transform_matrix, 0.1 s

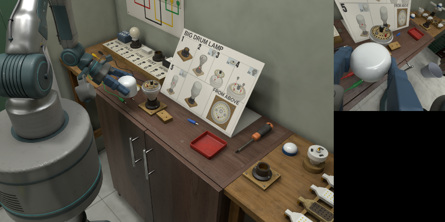R 418 -49 111, 24 -74 -63, -95 -32 2, 81. Base. Camera -466 -731 863, 69 39 -62, 47 -88 -4
matrix: 0.215 -0.947 0.237 0.418 -0.593 -0.319 -0.739 -0.049 0.776 0.019 -0.631 0.111; gripper: 0.081
base: 0.000 0.000 0.000

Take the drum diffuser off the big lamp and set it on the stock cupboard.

matrix: 0.275 -0.909 0.314 0.472 -0.577 -0.417 -0.702 -0.058 0.769 0.011 -0.639 0.081; gripper: 0.072
